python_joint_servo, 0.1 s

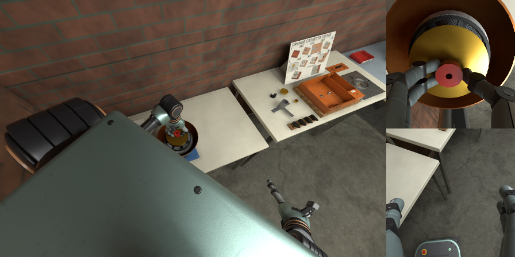R joints -45 -6 141 0 -50 89, 347 -228 312, 71 -1 -70, -7 -100 -6, 126, tips 0 -75 145, 12 74 147, -12 74 147. L joints -15 23 120 23 -103 131, 335 311 237, 0 -1 -100, 49 -87 0, 26, tips 0 21 145, 12 -21 147, -12 -22 147. Torso joints 933. Base. Camera 104 40 916, 39 28 -87, 59 -81 0
right.servo_j([-0.792, -0.110, 2.461, -0.007, -0.879, 1.557])
right.gripper.move(0.126)
right.move_thumb(0.000, -0.075, 0.145)
right.move_index(0.012, 0.074, 0.147)
right.move_middle(-0.012, 0.074, 0.147)
left.servo_j([-0.254, 0.396, 2.089, 0.398, -1.799, 2.279])
left.gripper.move(0.026)
left.move_thumb(0.000, 0.021, 0.145)
left.move_index(0.012, -0.021, 0.147)
left.move_middle(-0.012, -0.022, 0.147)
torso.move(0.933)
base.move(0.000, 0.000, 0.000)

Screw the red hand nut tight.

right.servo_j([-0.792, -0.108, 2.461, -0.007, -0.879, 1.559])
left.servo_j([-0.261, 0.391, 2.094, 0.387, -1.792, 1.789])
left.gripper.move(0.011)
left.move_thumb(0.000, 0.000, 0.136)
left.move_index(0.012, -0.003, 0.141)
left.move_middle(-0.012, -0.004, 0.141)
